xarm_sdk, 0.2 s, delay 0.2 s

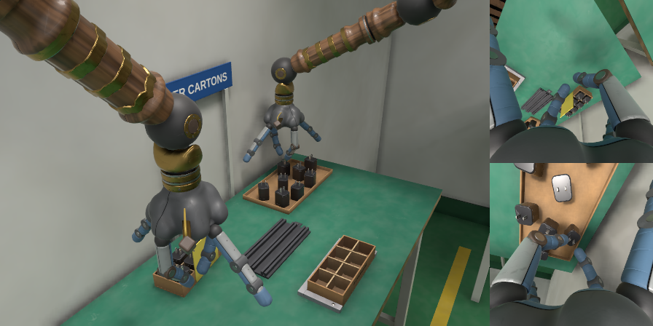R 800 -194 91, 0 0 -100, 99 -13 0, 23, tips 0 -21 178, 146 0 157, 0 22 179, -146 0 157. L 370 400 199, 0 -2 -100, -30 95 -2, 16, tips 0 18 179, 146 0 158, 0 -17 179, -146 0 157. Camera -131 642 682, 73 -52 -45, -60 -80 -4
right.set_servo_cartesian([799.6, -193.6, 90.9, 179.9, 0.0, 82.7])
right.set_gripper_position(102)
right.move_thumb(0.0, -21.4, 178.5)
right.move_index(146.0, 0.0, 157.4)
right.move_middle(0.0, 21.7, 178.7)
right.move_ring(-146.1, 0.0, 157.4)
left.set_servo_cartesian([369.9, 399.6, 199.0, -179.0, -0.2, -162.7])
left.set_gripper_position(69)
left.move_thumb(0.0, 18.1, 178.7)
left.move_index(145.9, 0.0, 157.6)
left.move_middle(-0.1, -17.4, 179.1)
left.move_ring(-145.8, 0.0, 157.4)

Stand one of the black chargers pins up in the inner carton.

right.set_servo_cartesian([800.2, -194.0, 77.8, 180.0, 0.1, 83.5])
right.set_gripper_position(62)
right.move_thumb(0.0, -17.4, 178.5)
right.move_index(145.6, 0.0, 157.0)
right.move_middle(0.0, 16.7, 178.7)
right.move_ring(-145.6, 0.0, 156.9)
left.set_servo_cartesian([369.9, 399.2, 199.1, -179.1, -0.2, -162.7])
left.set_gripper_position(68)
left.move_thumb(0.0, 18.6, 178.4)
left.move_index(145.3, 0.0, 157.7)
left.move_middle(-0.1, -18.0, 178.3)
left.move_ring(-145.2, 0.0, 158.1)
